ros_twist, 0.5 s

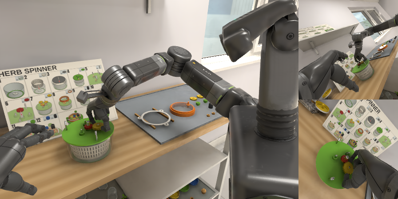R 542 -111 95, 0 0 -100, 91 -42 0, 26, tips 15 19 107, 17 74 108, 7 45 62, -10 43 56, -22 42 51. L 503 158 181, 15 -75 -64, -12 63 -77, 96, tips 15 12 123, 21 -106 124, 4 -106 125, -13 -107 122, -28 -104 102. Base. Camera 182 385 467, 30 -86 -40, -94 -34 2

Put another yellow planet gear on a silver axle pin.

right_twist: {linear: {x: 0.001, y: 0.000, z: 0.063}, angular: {x: 0.00, y: 0.00, z: 0.00}}
right_gripper: {position: 0.029}
right_thumb: {thumb_x: 0.005, thumb_y: -0.003, thumb_z: 0.000}
right_index: {index_x: -0.002, index_y: 0.005, index_z: -0.002}
right_middle: {middle_x: -0.002, middle_y: -0.004, middle_z: 0.022}
right_ring: {ring_x: 0.000, ring_y: -0.004, ring_z: 0.017}
right_little: {little_x: 0.001, little_y: -0.004, little_z: 0.013}
left_twist: {linear: {x: 0.000, y: 0.000, z: 0.000}, angular: {x: 0.00, y: 0.00, z: 0.00}}
left_gripper: {position: 0.096}
left_thumb: {thumb_x: 0.000, thumb_y: 0.000, thumb_z: 0.000}
left_index: {index_x: 0.000, index_y: 0.000, index_z: 0.000}
left_middle: {middle_x: 0.000, middle_y: 0.000, middle_z: 0.000}
left_ring: {ring_x: 0.000, ring_y: 0.000, ring_z: 0.000}
left_little: {little_x: 0.000, little_y: 0.000, little_z: 0.000}
cmd_vel: {linear: {x: 0.000, y: 0.000}, angular: {z: 0.000}}
